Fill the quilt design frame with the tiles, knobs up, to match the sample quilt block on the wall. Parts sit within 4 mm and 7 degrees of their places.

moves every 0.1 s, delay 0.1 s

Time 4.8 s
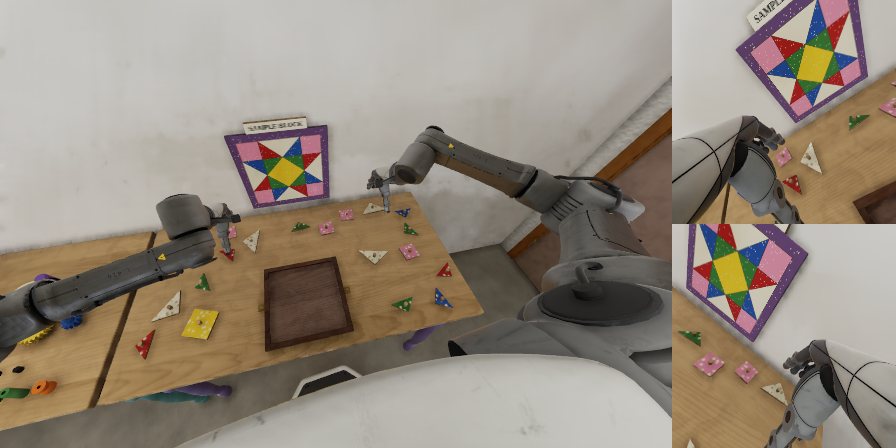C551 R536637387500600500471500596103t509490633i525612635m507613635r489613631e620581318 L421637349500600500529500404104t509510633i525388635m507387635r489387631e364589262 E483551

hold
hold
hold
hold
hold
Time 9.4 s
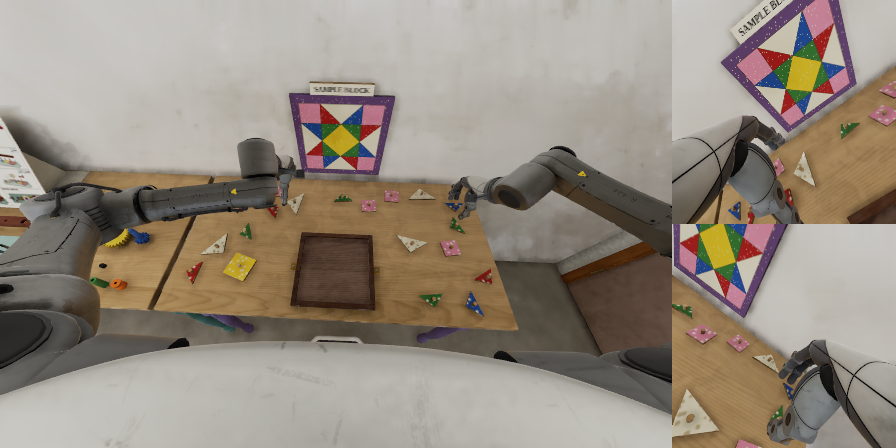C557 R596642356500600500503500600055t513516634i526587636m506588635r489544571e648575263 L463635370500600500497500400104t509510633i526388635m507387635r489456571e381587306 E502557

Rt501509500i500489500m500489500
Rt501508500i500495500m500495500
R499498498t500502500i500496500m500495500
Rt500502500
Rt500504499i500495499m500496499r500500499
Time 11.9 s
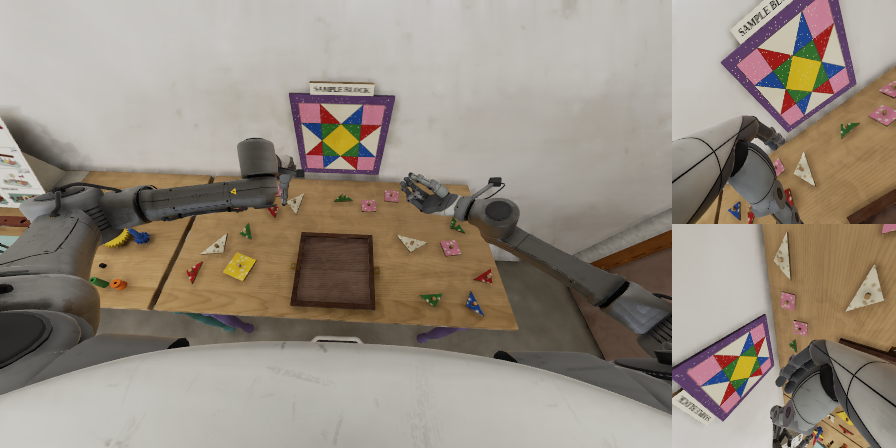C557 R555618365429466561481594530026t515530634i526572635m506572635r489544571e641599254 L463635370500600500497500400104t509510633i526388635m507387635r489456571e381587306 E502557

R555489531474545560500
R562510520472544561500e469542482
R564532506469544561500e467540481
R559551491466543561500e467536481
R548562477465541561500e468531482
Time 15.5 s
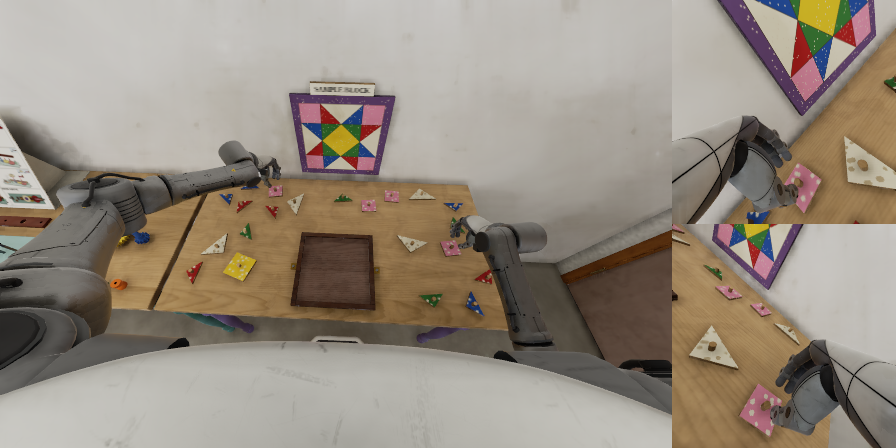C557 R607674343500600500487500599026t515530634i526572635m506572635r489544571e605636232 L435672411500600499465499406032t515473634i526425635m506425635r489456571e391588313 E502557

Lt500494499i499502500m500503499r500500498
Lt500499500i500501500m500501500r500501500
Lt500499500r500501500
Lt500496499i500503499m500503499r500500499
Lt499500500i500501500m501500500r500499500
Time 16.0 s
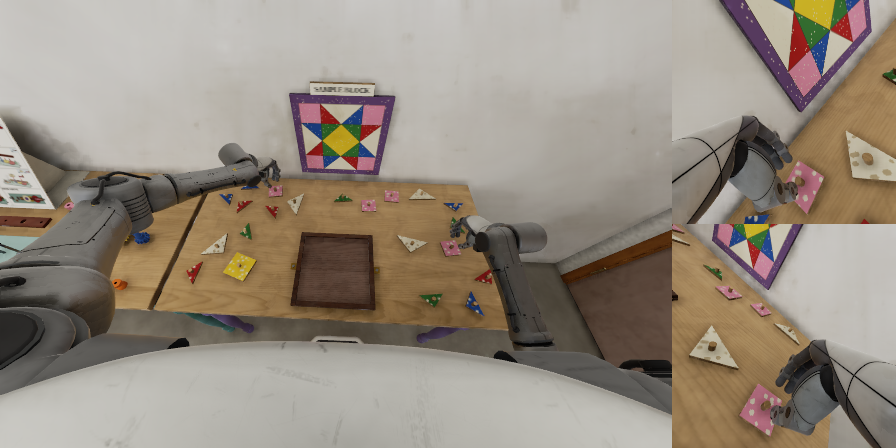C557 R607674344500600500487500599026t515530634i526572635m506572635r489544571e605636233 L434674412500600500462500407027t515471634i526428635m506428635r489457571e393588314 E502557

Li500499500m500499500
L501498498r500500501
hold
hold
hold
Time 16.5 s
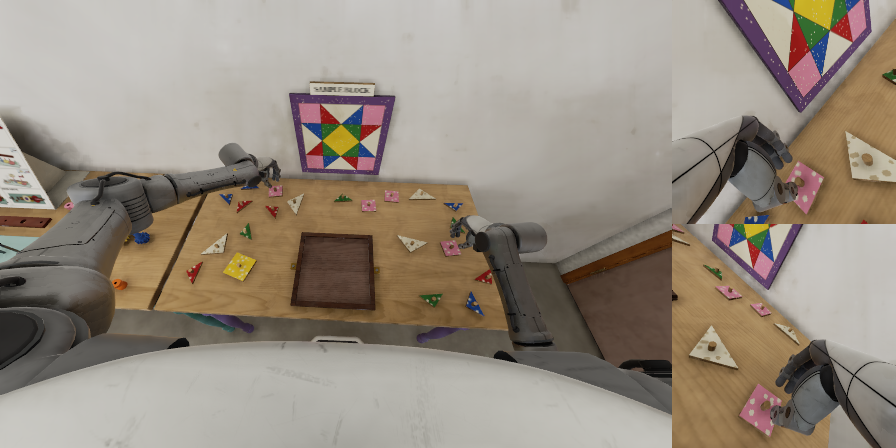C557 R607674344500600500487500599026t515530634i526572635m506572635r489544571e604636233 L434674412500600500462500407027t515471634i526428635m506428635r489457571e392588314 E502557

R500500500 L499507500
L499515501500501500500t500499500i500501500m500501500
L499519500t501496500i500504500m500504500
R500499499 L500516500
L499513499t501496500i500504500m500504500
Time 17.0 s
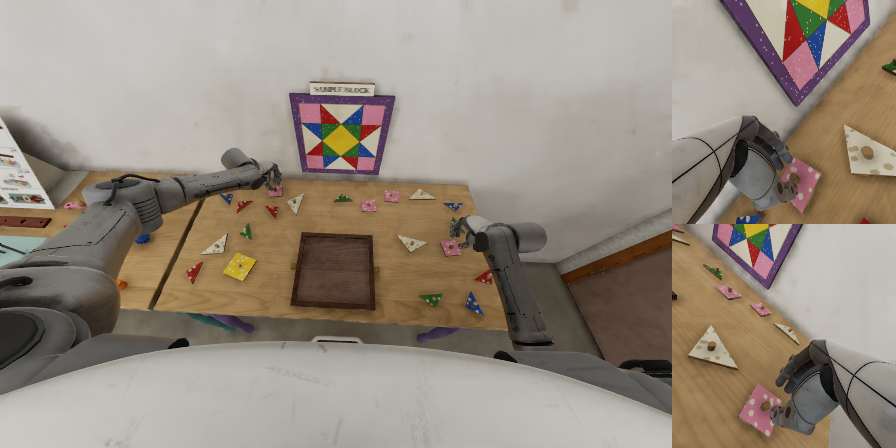C557 R607674344500600500487500599026t515530634i526572635m506572635r489544571e604636233 L434681413500600499461500408022t515469634i526430635m506430635r489457571e396591315 E502557

L500509499t500497500i500504500m500504500
L500506498t500497500i500504500m500504500
L500503498t500497500i500504500m500504500
L500501499t500497500i500504500m500504500
Lt500497500i500504500m500504500
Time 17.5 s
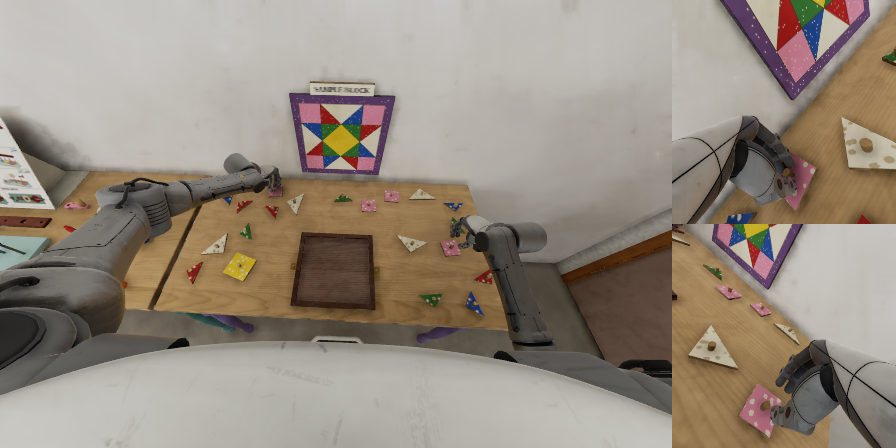C557 R608674344500600500487500599026t515530634i526572635m506572635r489544571e604636233 L434685413500600500462500408011t516464634i526436635m506436635r489457571e399593315 E502557

Lt500497500i500504500m500505500
Lt501496500i500505500m500505500
L500499498t500501500i500499500m500505500
L500498498t500498499i499502499m500500499
L500495498t501493498i499504499m500501499r500500498
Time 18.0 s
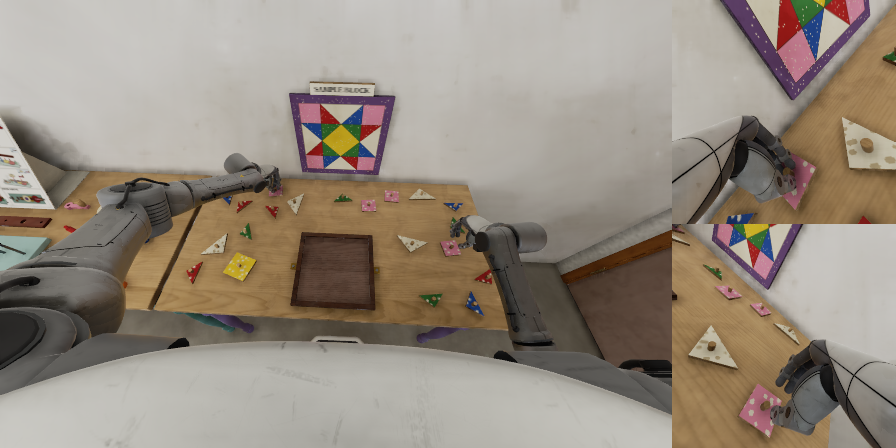C557 R608674344500600500487500599026t515530634i526572635m506572635r489544571e604636233 L434685413500600500462500408006t516463634i526439636m506443636r489457571e399593315 E502557

L500490498t501494498i499503499m500499499r500500497
L502481496501501500500t500495499m500501499r500500497
L504474492500502500500t500496499i499503499r500500497e484485498
L510474483500503500500t500496499i499504499r500500497e480486495
L516478474t500495499
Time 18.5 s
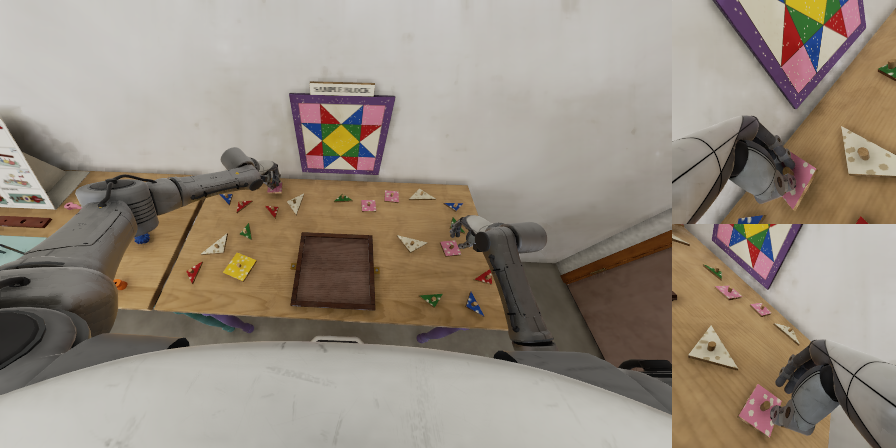C557 R608674344500600500487500599026t515530634i526572635m506572635r489544571e605636233 L435677411500600500460500408005t517461634i526439636m506441635r489456567e394590314 E502557

L523486463500502500500t500494498i499505498m500502499r500499498
L528494456499503499500t500493498r500499498
R500499499500500499500 L532499452499503499500t500494498r500499498
L532500452t500494499r500499498
L532501452499502500500
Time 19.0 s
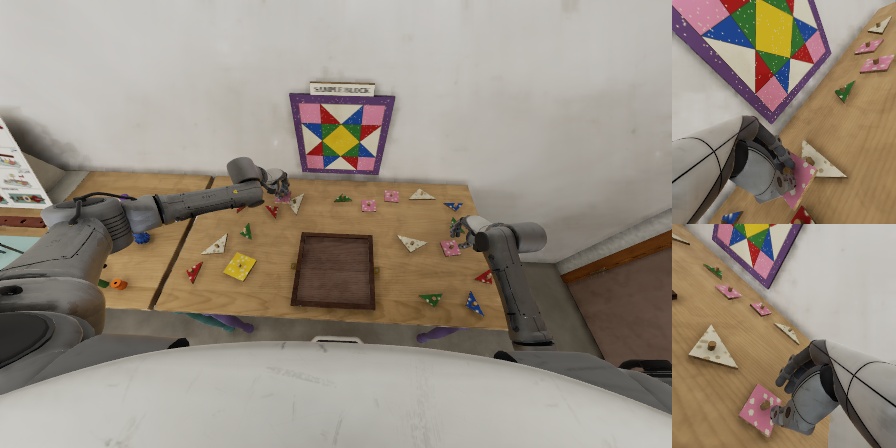C557 R608674344500600500487500599026t515530634i526572635m506572635r489544571e605636233 L449672391500600501456500410004t517461634i526440635m507442634r489455564e384592305 E502557

L532500452499503500500t500494499r500499499
L532500451500503500500t500494498e498514486
L532500452500502499500t500494498m500502500
L531501452499502499500t500494498
L531501453499503500500t500494498
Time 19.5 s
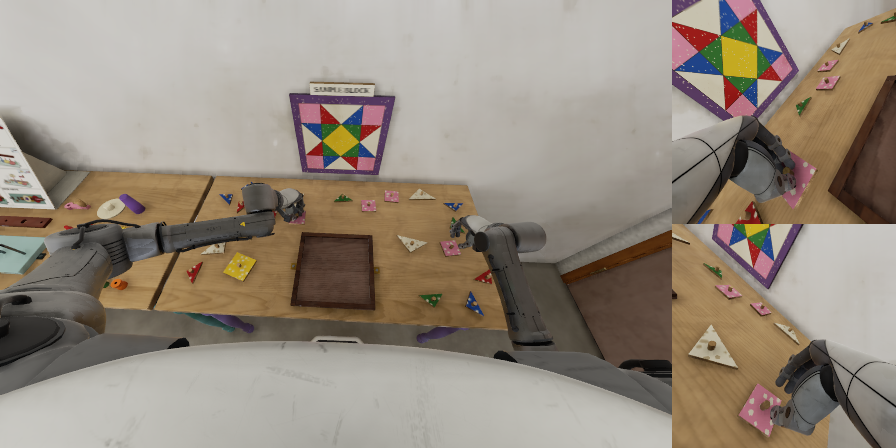C557 R608674344501600500487500599026t515530634i526572635m506572635r489544571e604636233 L465672366500600501453501412004t517461634i526440635m507442635r489454562e381601295 E502557

L527501458499503500500t500494498
L523503465499503500500t500493498
L517506474t500493498
L511509483500502500500t500493498e506508497
L506513491500503500500t500494498
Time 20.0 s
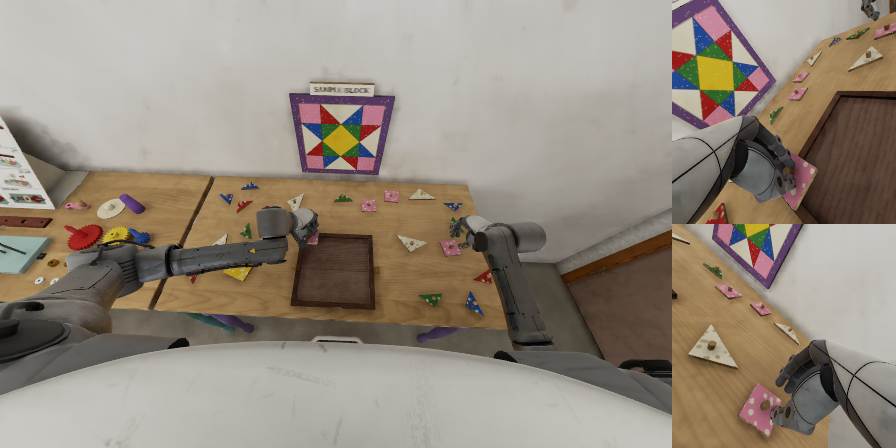C557 R608675344500600500487500599026t515530634i526572635m506572635r489544571e604636233 L477674348500600500449500414004t517461634i526440635m507442635r489454562e384610289 E502557

L502514496t500494498
L500512498t500494498
L499508499t500493498
Lt500493498
Lt500493498
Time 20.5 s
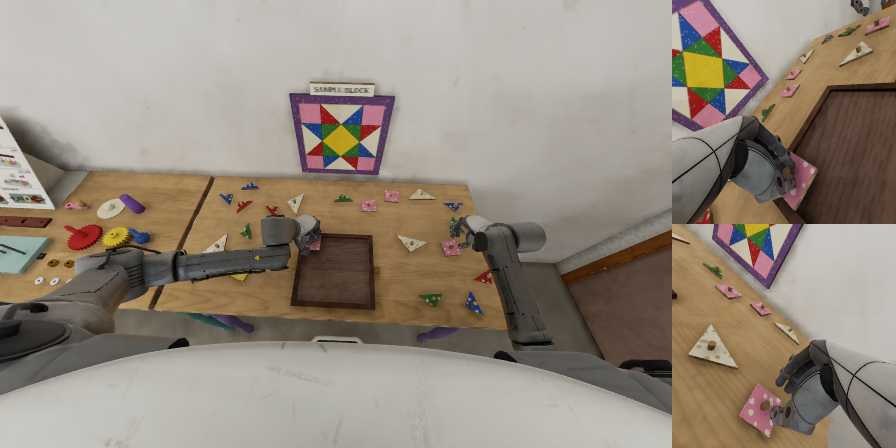C557 R608675344501600500487500599026t515530634i526572635m506572635r489544571e604636233 L478680347500600500447500415004t517461634i526440635m507442635r489454562e386613288 E502557

Lt500494498
Lt499494498
R499500499 L499500499t499494498
R498506499 L499502499500499499500t499493498
R498514498t500501500i500499500m500498500 L499504498501497499500t499493498
R498517498500500501500t501504500i500496500m500495500 L499505498t499493498
R499516499 L499505499t499494498
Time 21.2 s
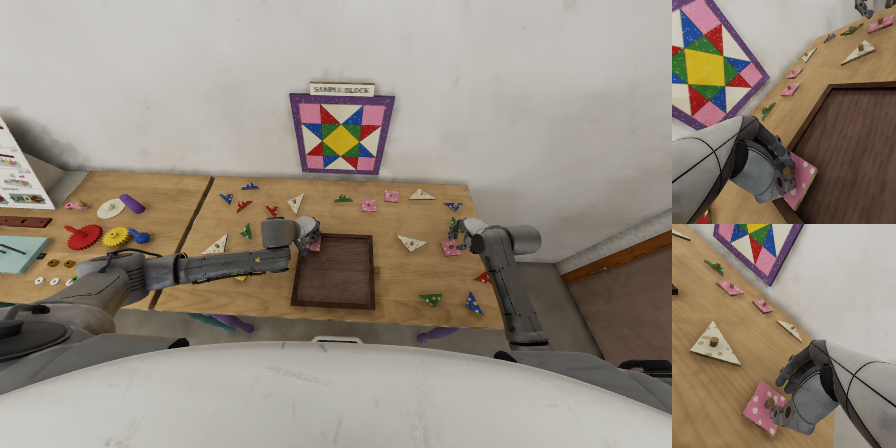C557 R607679344500600500487500599025t515530634i526572635m506571635r489544571e603636233 L478681346501600501449501414004t517461634i525440635m507442635r489454562e386614286 E502557

R499514499t501503500i500496500m500495500 L498504502t499494498
R499510499t500503500i500496500m500495500 L497503503t499495499i500503499m500501499
R500506499t500503500i500496500m500495500 L497502502500500499500t500498500i500501500m500501500
R500503499t500503500i500495500m500495500 Lt500501500i500499500m500499500
Rt500503500i500495500m500495500 L499500499
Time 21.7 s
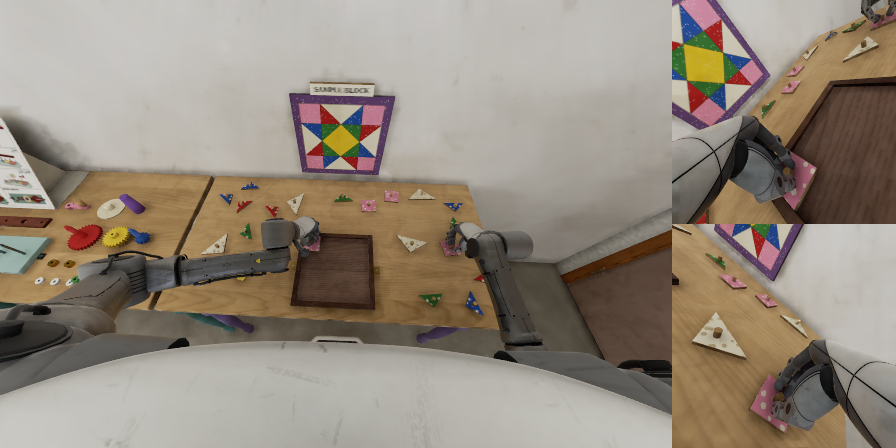C557 R607685344499600500487500599012t516536634i526565635m506562636r489544571e602637233 L477683348501600501449501414005t516462634i526439636m507442635r489454562e387615286 E502557

Rt500503500i500495500m500495500 Li500499500m500499500
Rt501504500i500495500m500495500 Lt500501500i500499500m500498500
Rt500499500i500495500 Lt499503500i499497500m500496500
Rt500503499i499499499m500499499 Lt499508500i499493500m500491500r500501503
R500499499t501508498i499498499m500498498r500500497 L500499499t498512500i500491500m500489500r500501505
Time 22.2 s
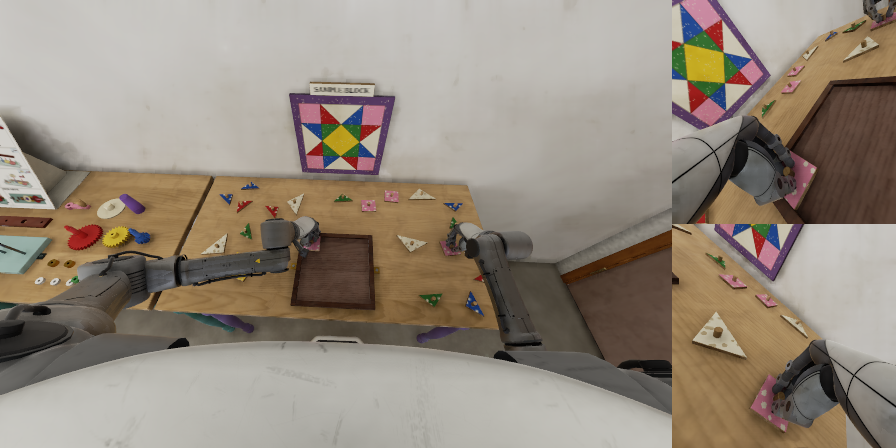C557 R607685344500600500487500599005t516536635i526559636m506556636r489544571e602637233 L477683348501600501449501414011t516464634i525436636m507438635r489454562e387615285 E502557

R499496499500499500500t501509498i499499499 L500493499t498512500r500502506
R499490499t501508498i499496499m500497499r500500497 L498485499t499507500r500501505
R497481499500496500500t500506498i499495498r500500497 L492478499500501500500t500499500r500501504
R492474497500492500500t500506498i499494498r500500497 L486475498500502500500t501495500m500499500
R482473494500489500500t500506498r500500497 L476479498500503500500e477475502
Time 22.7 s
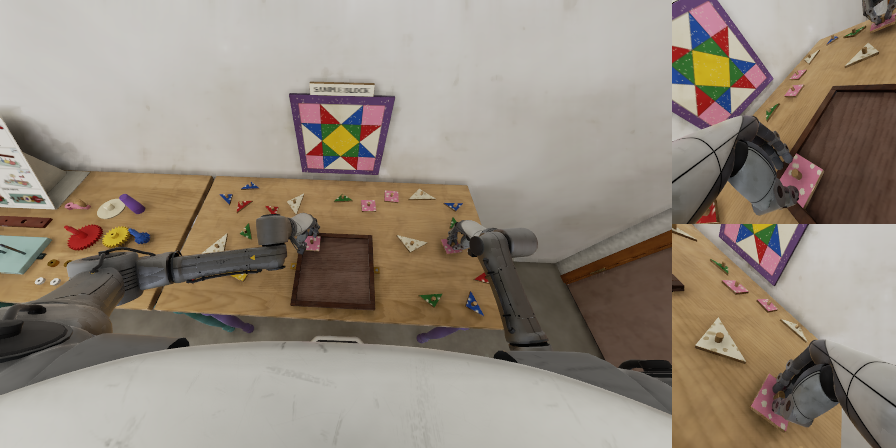C557 R606680343500600500483500598003t517539634i526560636m506556635r489544567e603636232 L475677347501600501449501414031t514475634i526428636m507428635r489456571e384612286 E502557

R472478490500487500500e506497498 L469486498e474474498
R460486487500486500500t500507498r500501497 L465493498500502500500e475476493
R451493485500486500500 L464498498499502500500e477479490
R447498483500486501500 L465500498499502500500
R447500483500486501500t500507498r500501499 L466500498500503500500
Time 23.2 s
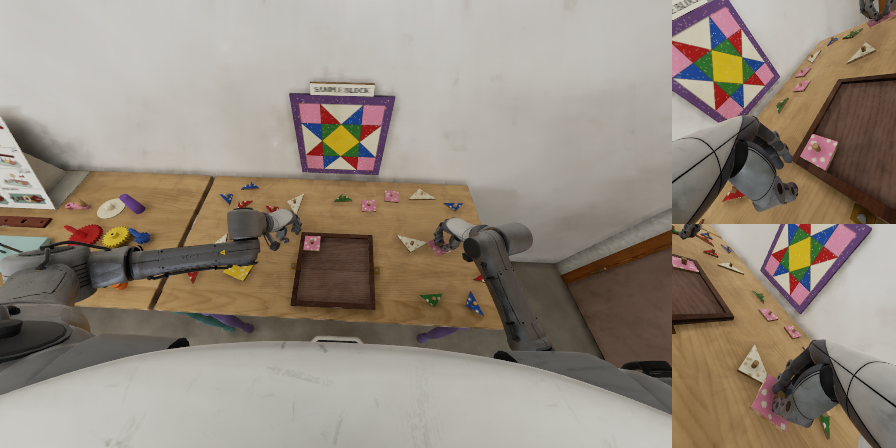C557 R587672338501600501460500592003t517538634i526560636m506556635r489545563e606635230 L459672347501600501445501416027t515471634i526428636m507428635r489457571e371600283 E502557

R447500483500486501500 L466500498
R447500483499486501500 L465500498500502500500
R447500483499486501500 L465500497500502501500
R447499483500486501500e485507504 L466500498500502501500
R447499483500486501500e483507504 L466500498500502500500
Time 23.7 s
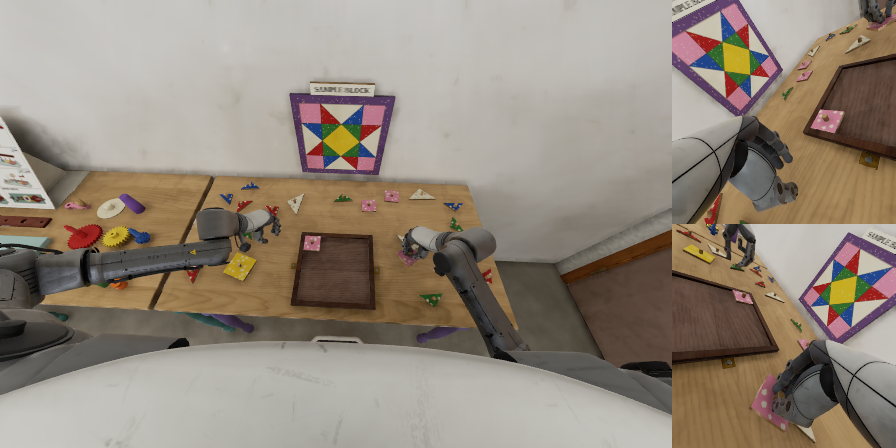C557 R560672329500600500438500579003t517538634i526560636m506556635r489546562e601638229 L441672346501600501442501419027t515471634i526428636m507428635r489457571e361590276 E502557

R448500483500486500500e484507507 L465500498500502500500
R448500483500486500500e485506509 L466499498500502500500
R449500483500486501500e484506510 L467500497499502500500
R449499483499486501500e482506511 L466500497500502500500
R449500483499486501500 L466500498500502500500
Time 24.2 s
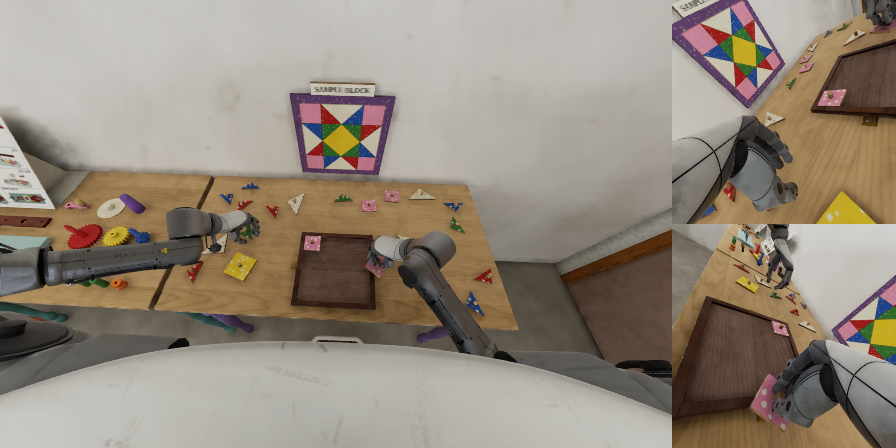C557 R532672321501600501420500560003t517538634i526560636m506556635r489546562e592641231 L423673345501600500438501421027t515471634i526428636m507428635r489457571e355579271 E502557

R448500483500486501500 L466499498500502500500
R449500483500486501500 L467499498500502501500
R449499483500486501500 L467499498500502501500
R449499483500487501500e473505516 L467500497499502500500
R448499483500487501500e473504519 L467499498500502500500
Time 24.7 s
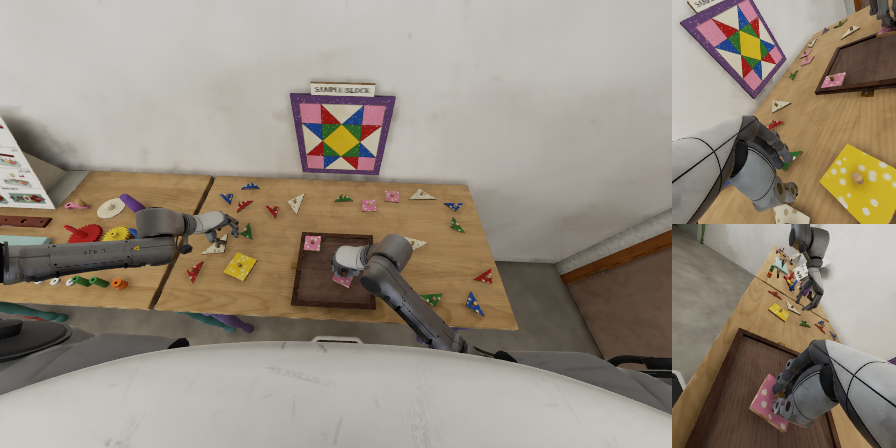C557 R504672312500600501408500538003t517538634i526560636m506556635r489546562e582644239 L405673345501600500435501424027t515471634i526428636m507428635r489457571e352568269 E502557

R449499484500486500500e486499531 L467500498500502501500
R454500485500486500500e499494543 L474502498500502501500
R463503487499486501500e498493539 L482504498500502500500
R474506491499486502500e495495528 L492503498
R483508493500487501500
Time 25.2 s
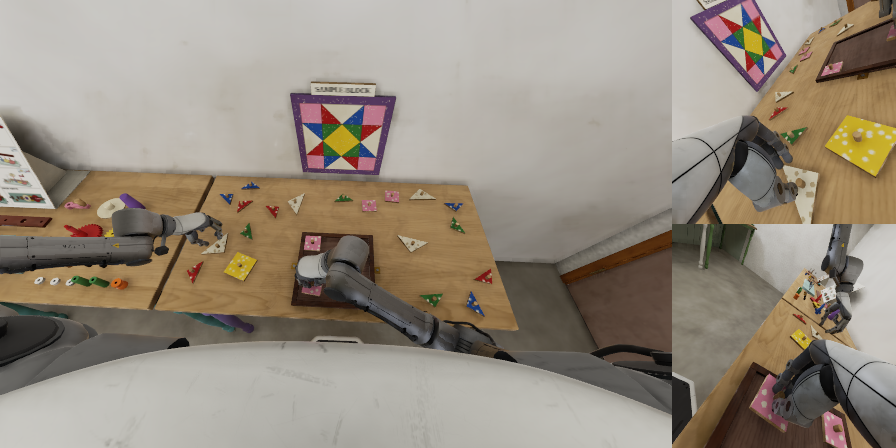C557 R480673304501600500401501514003t517538634i526560636m506556635r489546562e575644254 L391675344501600500433501426027t515471634i526428636m507428635r489457571e351560271 E502557

R491512495500491501500
R497514498
R501512499499499501500
R502508499
hold
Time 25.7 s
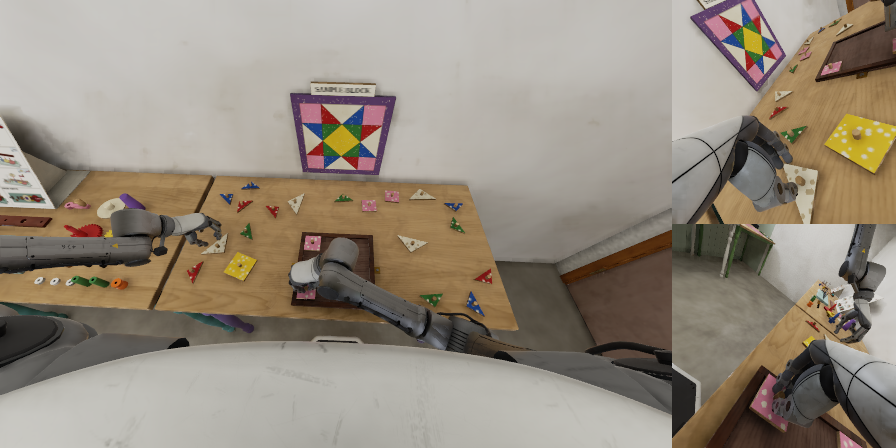C557 R477680303500600500400500502003t517538634i526560636m506556635r489546562e574643259 L391675344501600500433501426027t515471634i526428636m507428635r489457571e352560272 E502557

hold
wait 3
L502499499
hold
hold
hold
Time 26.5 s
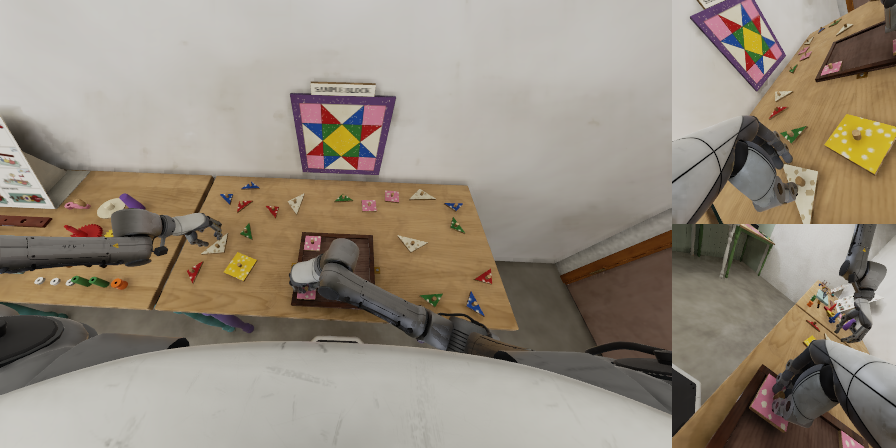C557 R477680303500600500400500503003t517538634i526560636m506556635r489546562e574643259 L391675344501600500433501426027t515471634i526428636m507428635r489457571e352560272 E502557

R501501500501499500500 L501505499499500501500
R501503500 L502512500t500499500i500503500m500501500
R501504500t500507498m500498499 L502516500t501496500i500506500m500505500
R501505499t500507498 L500516499i500506500
R499504497t500507498 L501513499t501496500i500506499m500505500
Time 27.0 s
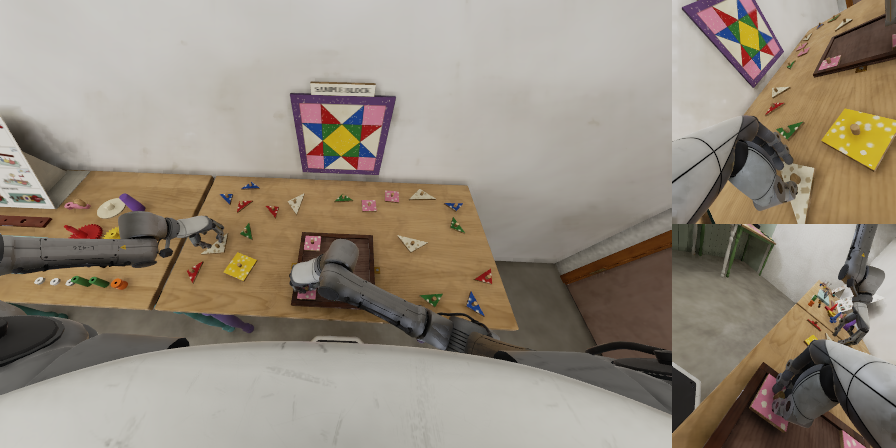C557 R477682303500600500400500502003t517538634i526560636m507556635r489546562e574643259 L391680344500600499433499426021t515469634i526432636m507431635r489457571e353563273 E502557

R498503496t500505499i499496499m500499500 L501510498t500497500i500506499m500505500
Rt500502500i500499500 L501506499t500497500i500505500m500505500
R500501499t500499500i500501500m500501500 L501503499t500497500i500504500m500505500
Lt501497500i500504500m500505500
Ri500502500m500502500 Lt501496500i500505500m500505500
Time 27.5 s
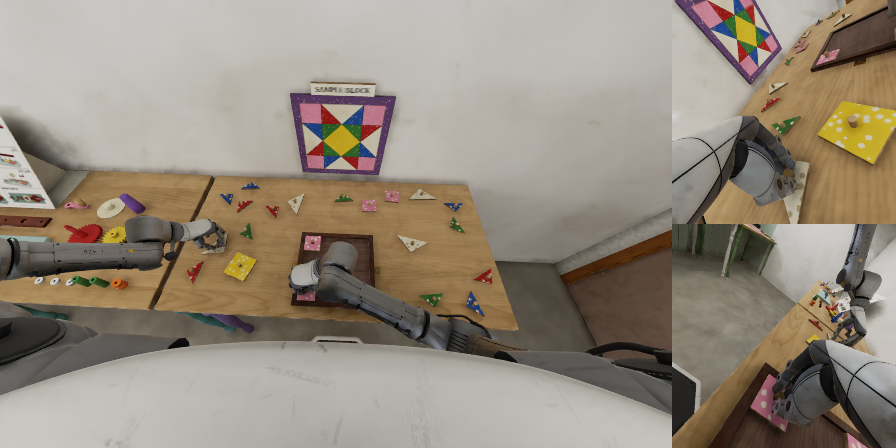C557 R476683303500600501400500502005t516537634i526560636m507557635r489546562e574643258 L391685344500600499433499426009t516464634i526440635m507438635r489457571e354568274 E502557

R501500499t500499500m500502500 Li500505500m500505500
Rt500497500i500504500m500504500 Lt500499500i499501500m500501500
Rt499493500i500509500m500509500r500499503 Lt500494498i499502498m500502498r500500499
R501499499t498488500i500514500m500513500r500499505 Lt501492498m500502498r500500497
R501493499t498488499i500513499r500499506 L501495499t501492498i499504499m500504498
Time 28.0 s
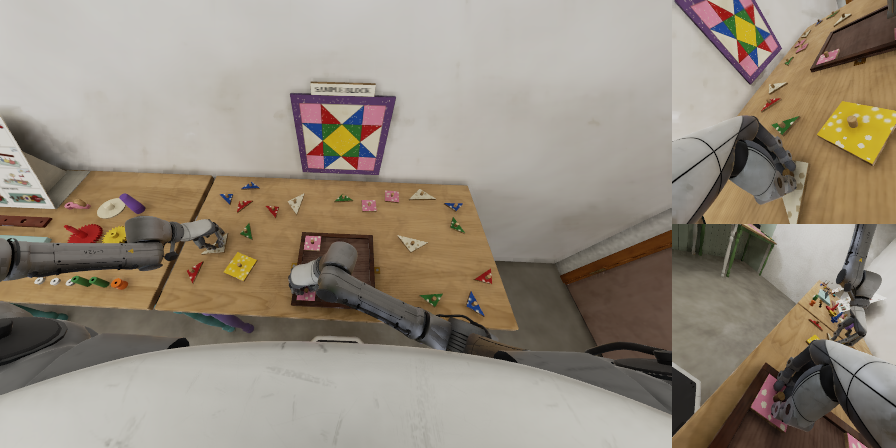C557 R476683303500600501400500502016t516533634i526566635m507564635r489545564e574643258 L391685344500600499433499426005t516463634i526442635m507441635r489457570e354568274 E502557

R502485500500501500500t499494500i499506500r500499505e503497510 L502490499t500493498r500500497
R505478505500504500500t500501500i500499500r500499504e504496512 L504481498500496500500t500494498m500505498r500500497
R509475512500507500500t501504501 L508474497500493500500t500493498i499505498r500500497
R516478523500508501500t501505500i500497500 L518474494500492500500
R523485533500508500500r500500501 L530478492500492500500t500493498r500499497
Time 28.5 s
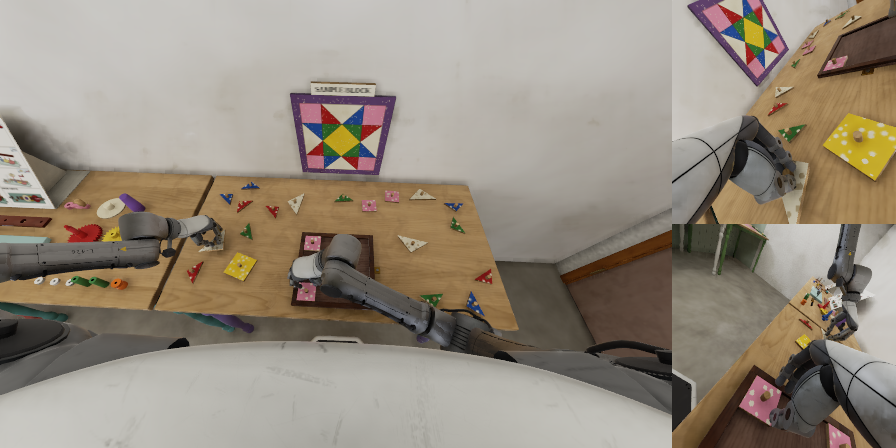C557 R478674306500600501400500509030t515527634i526573635m507572635r489543571e575642261 L393676344500600499438499422004t516462634i526443636m507441635r489457565e352565269 E502557

R527493539500508500500 L541486490500492500500
R527498540500508500500 L549493489501492500500
R527500540500508500500 L552498488501491500500t501493498i499503499r500499499
R527500539500508500500 L552499487501491500500e511538495
R527500539501508500500 L552499487500492500500e514538500
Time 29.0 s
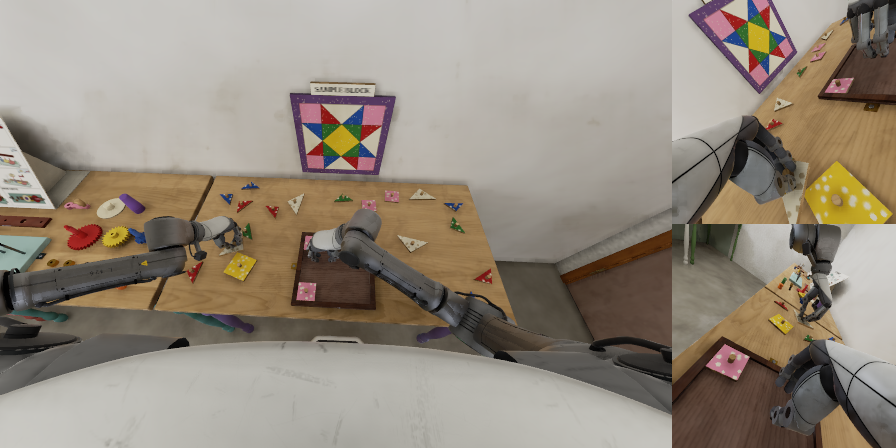C557 R492672327500600500403500523027t515529634i526572635m507572635r489543571e582638268 L416672339500600499451499413004t516462634i526443635m507441635r489455563e351578259 E502557

R528500540501508500500 L553499487500492500500e517541502
R528499540501508500500 L553499487500492500500e522544504
R527499539501508500500 L553499488500492500500e525544506
R527499539501508500500 L552499487500492500500e530545507
R527500539500508500500 L552499487500492500500e534544508
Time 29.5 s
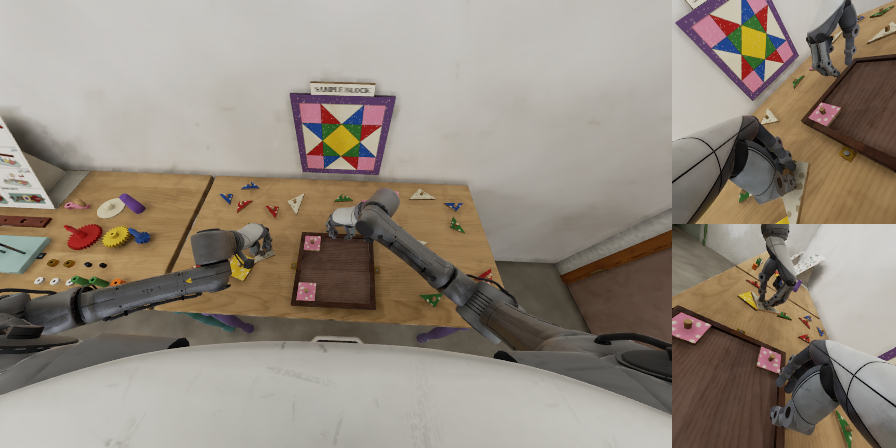C557 R506672349500600500407500537027t515529634i526572635m507572635r489543571e586634275 L443671332500600499465499406004t516462634i526443636m507441635r489455562e361599260 E502557

R527499539501508500500 L552499487500492501500e539544509
R527499539501508500500 L552500488501492501500e543542509
R528499539501509500500 L548501489501492500500
R528500539501509500500 L542502490500492500500
R527500539501508499500 L530506491500492500500
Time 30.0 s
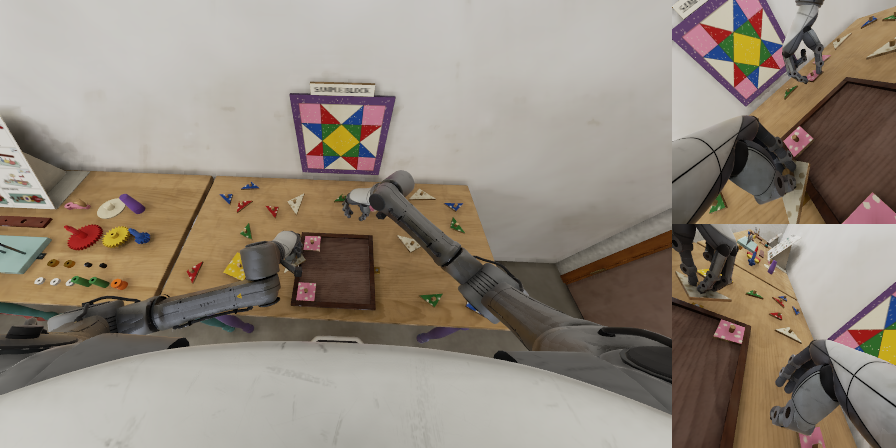C557 R520672370499600500414499551027t515529634i526572635m507572635r489543571e588628284 L468672327500600500479500402004t516462634i526443636m507441635r489455562e381622263 E502557

R526499539501508499500 L520509494500492500500
R525499537501508500500 L510513497500494500500
R523500534501508500500 L504514498500497500500
R517502525501508500500 L501512498e502502500
R510503516501508499500 L500508499
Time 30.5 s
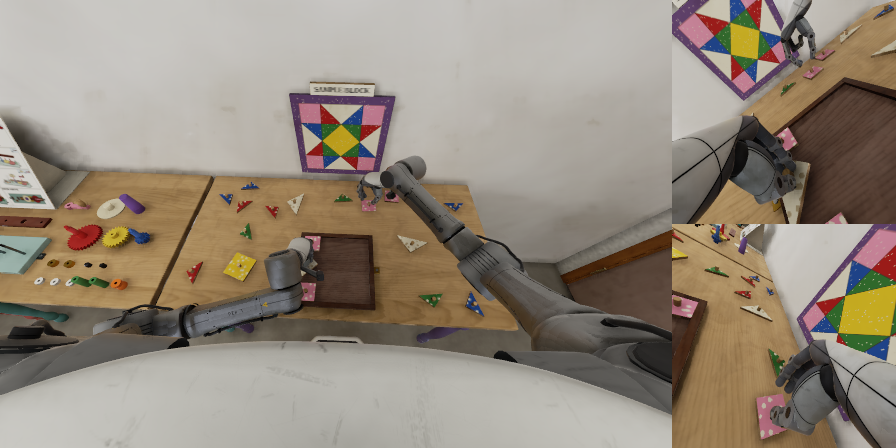C557 R533673390500600500422500563027t515529634i526572635m507572635r489543571e587621294 L476678325500600499490499401004t516462634i526443636m507441635r489455562e393631261 E502557

R505503506
R502500501
hold
R500499499
L500500499
hold
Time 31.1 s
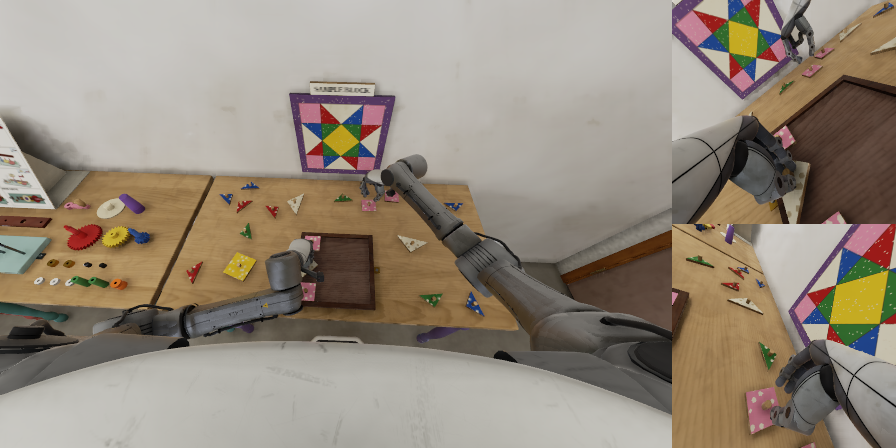C557 R535674393500600501426500567027t515529634i526572635m507572635r489543571e585621296 L476679325500600500490500401004t516462634i526443636m507441635r489455562e393631261 E502557

L499500499
L499500499
hold
hold
hold
R500507499499501501500 L500501500500499500500
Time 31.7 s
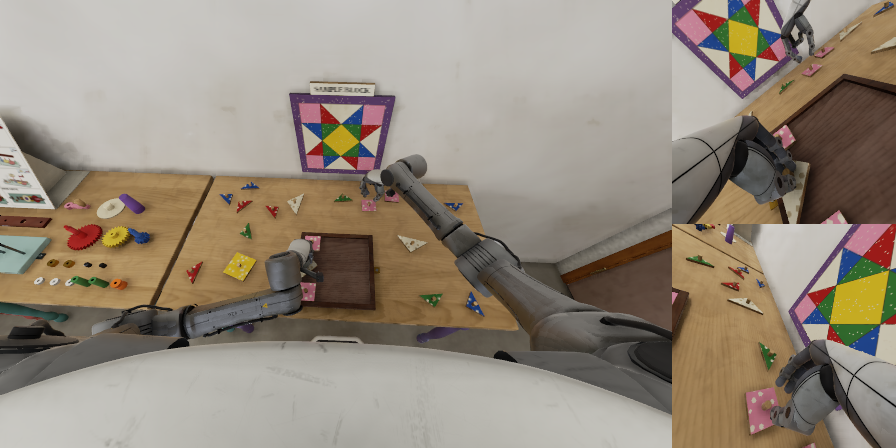C557 R535674393500600501426500567027t515529634i526572635m507572635r489543571e585621296 L476680325500600500490500401004t516462634i526443636m507441635r489455562e393631261 E502557

R500515499t500501500i500499500m500498500 L501503500
R499517499t501504500i500496500m500495500 L501505500
R499516499i500496500m500495500 L500505499
R500513499t501504500i500496500m500495500 L499504499
R500510499t501503500i500496500m500495500 L498503499t501494499i499502499m499503499
